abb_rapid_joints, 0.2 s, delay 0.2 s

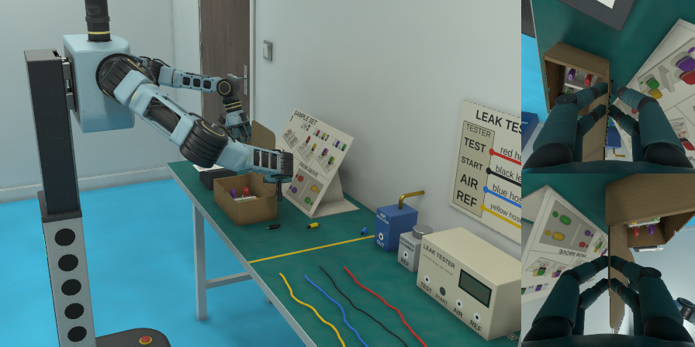R joints 47 55 -74 82 -39 37 -1, 538 -158 173, 32 82 -47, -93 36 0, 0, tips 19 -4 131, 19 8 131, -19 8 131, -19 -5 130. L joints 60 40 -72 87 75 -68 -115, 540 130 176, 14 -31 -94, 92 39 0, 0, tips 19 7 131, 19 -7 130, -19 -9 131, -19 5 130. Torso joints 814. Base. Camera -181 -1689 831, 37 86 -36, 92 -40 1
T_ROB_R: MoveAbsJ [47.2,54.9,-74.0,82.0,-39.1,36.7,-1.0], vmax, fine, tool0;
T_ROB_R: g_MoveTo 0.0;
T_ROB_R: Set_thumb [18.6,-4.5,130.7];
T_ROB_R: Set_index [18.6,7.7,130.6];
T_ROB_R: Set_middle [-18.6,7.8,130.5];
T_ROB_R: Set_ring [-18.6,-4.6,129.7];
T_ROB_L: MoveAbsJ [59.8,40.0,-72.3,86.8,75.5,-67.6,-115.1], vmax, fine, tool0;
T_ROB_L: g_MoveTo 0.0;
T_ROB_L: Set_thumb [18.7,7.1,130.9];
T_ROB_L: Set_index [18.6,-6.8,130.1];
T_ROB_L: Set_middle [-18.6,-8.8,130.8];
T_ROB_L: Set_ring [-18.6,5.4,130.1];
Set_torso [814.0];
Set_base [0.0,0.0,0.0];

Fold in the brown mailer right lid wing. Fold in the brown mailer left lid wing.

T_ROB_R: MoveAbsJ [50.5,62.4,-87.1,101.9,-44.7,3.6,16.2], vmax, fine, tool0;
T_ROB_R: Set_thumb [18.6,21.8,113.1];
T_ROB_R: Set_index [18.6,-28.1,103.8];
T_ROB_R: Set_middle [-18.6,-28.3,103.0];
T_ROB_R: Set_ring [-18.6,26.4,105.7];
T_ROB_L: MoveAbsJ [57.6,41.7,-72.7,95.7,65.1,-67.0,-87.1], vmax, fine, tool0;
T_ROB_L: Set_thumb [18.8,-18.5,114.1];
T_ROB_L: Set_index [18.6,27.0,104.6];
T_ROB_L: Set_middle [-18.6,28.6,103.1];
T_ROB_L: Set_ring [-18.6,-26.9,104.7];
Set_base [0.0,-0.1,0.0];
